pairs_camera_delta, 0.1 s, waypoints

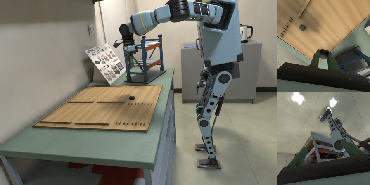R 646 12 1903, -19 97 -13, 59 1 -81, 110. L -45 -169 1143, 10 93 36, -27 -32 91, 24. Base. Camera 1271, -10 -93 -36

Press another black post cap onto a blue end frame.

R: position x=-1 y=+1 z=+0 rotation rx=-0.7 ry=+0.1 rz=+0.0 | L: position x=-26 y=-102 z=+59 rotation rx=-1.7 ry=-16.2 rz=-6.3 grip=-24 | base forward=+0 left=+0 turn_left=+0.0
